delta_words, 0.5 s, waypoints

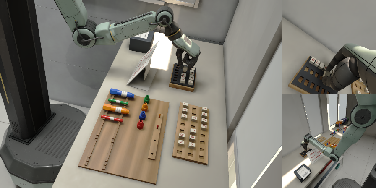R 288 729 1024, 5 100 -1, 97 -5 -25, 6, tips 20 39 148, 21 72 150, 8 54 75, -13 51 67. Base. Camera 805, 8 67 74, 99 -11 0

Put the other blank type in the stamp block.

R down 17 tipaway 0 close 6t502512497i502487496m500499501r500499501 B500500500
